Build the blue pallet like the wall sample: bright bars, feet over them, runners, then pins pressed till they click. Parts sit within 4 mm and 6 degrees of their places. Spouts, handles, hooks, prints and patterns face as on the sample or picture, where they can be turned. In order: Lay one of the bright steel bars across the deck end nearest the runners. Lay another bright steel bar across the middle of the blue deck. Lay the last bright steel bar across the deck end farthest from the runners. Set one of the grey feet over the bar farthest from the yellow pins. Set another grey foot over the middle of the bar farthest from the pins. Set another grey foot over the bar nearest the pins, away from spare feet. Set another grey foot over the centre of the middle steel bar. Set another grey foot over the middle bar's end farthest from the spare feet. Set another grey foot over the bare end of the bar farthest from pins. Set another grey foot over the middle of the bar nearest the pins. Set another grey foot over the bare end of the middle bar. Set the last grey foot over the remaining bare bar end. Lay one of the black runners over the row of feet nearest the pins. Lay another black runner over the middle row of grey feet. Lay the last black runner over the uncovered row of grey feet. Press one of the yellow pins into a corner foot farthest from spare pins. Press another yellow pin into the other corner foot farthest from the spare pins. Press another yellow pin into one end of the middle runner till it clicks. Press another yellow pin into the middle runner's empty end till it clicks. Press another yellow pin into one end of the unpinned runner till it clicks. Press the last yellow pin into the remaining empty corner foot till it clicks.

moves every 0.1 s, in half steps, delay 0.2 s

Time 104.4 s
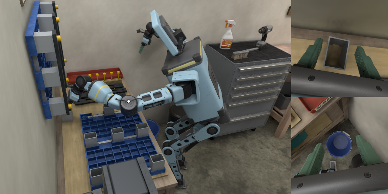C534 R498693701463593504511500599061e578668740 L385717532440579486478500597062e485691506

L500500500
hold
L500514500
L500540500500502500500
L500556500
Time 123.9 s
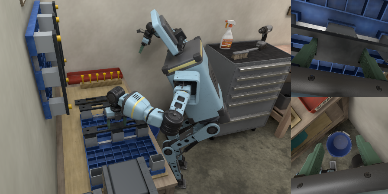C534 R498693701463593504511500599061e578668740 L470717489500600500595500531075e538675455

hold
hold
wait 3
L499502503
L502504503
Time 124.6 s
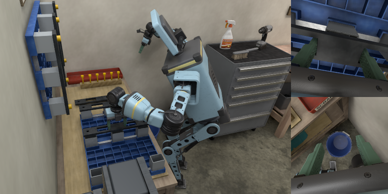C534 R498693701463593504511500599061e578668740 L470717488500600500595500531075e539675455

L501512502
L500520500
L500524500
L500522500
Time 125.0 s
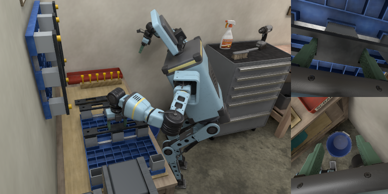C534 R498693701463593504511500599061e578668740 L470719489500600500595500531075e539675455

L500512500
L500506500
hold
hold
L501504502500500500515
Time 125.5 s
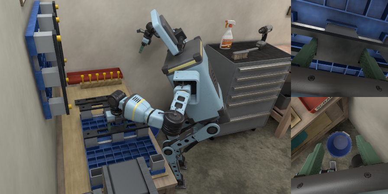C534 R498693701463593504511500599061e578668740 L470722489500600500595500531075e539676454

L501502502
L501500502
L501492502
L498462504
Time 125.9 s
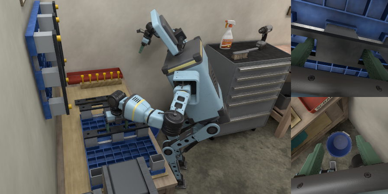C534 R498693701463593504511500599061e578668740 L470723489500600500595500531090e539676454

L494434513
L482436546
L471454579
L462474598e415498538
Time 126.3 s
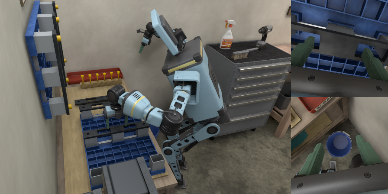C534 R498693701463593504511500599061e578668740 L470713491499600500595501531090e537675455

L460488602500498500500e413496546
L461496600e418496550
L462502602e421498555
L462504602
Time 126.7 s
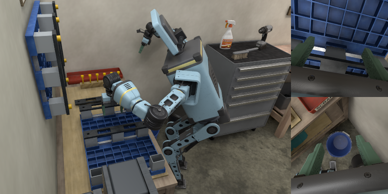C534 R498693701463593504511500599061e578667740 L461708513500600500595500532090e520675463

L461508603
L461512603
L461514603502498499500
L462518602
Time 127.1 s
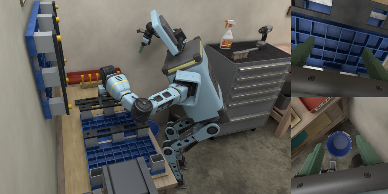C534 R498693701463593504511500599061e578668740 L453709535500600500595500532090e503675476

L463520599
L463522599
L463526599
L462532598
